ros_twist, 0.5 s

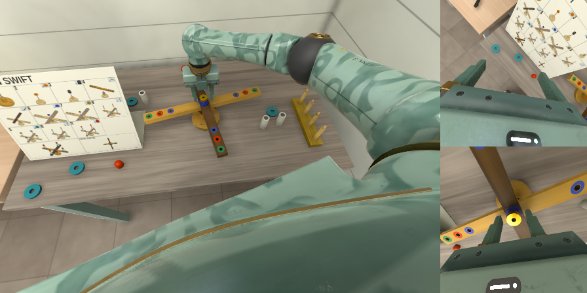R 556 -151 136, 0 1 -100, -27 -96 -1, 48. L 419 384 332, 47 18 -86, 35 -94 -1, 110. Base. Camera 100 -25 637, 43 -18 -89, -39 -92 0

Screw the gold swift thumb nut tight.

right_twist: {linear: {x: -0.003, y: 0.001, z: 0.000}, angular: {x: 0.00, y: 0.01, z: 0.00}}
right_gripper: {position: 0.019}
left_twist: {linear: {x: 0.000, y: 0.000, z: 0.000}, angular: {x: 0.00, y: 0.00, z: 0.00}}
left_gripper: {position: 0.110}
cmd_vel: {linear: {x: 0.000, y: 0.000}, angular: {z: 0.000}}
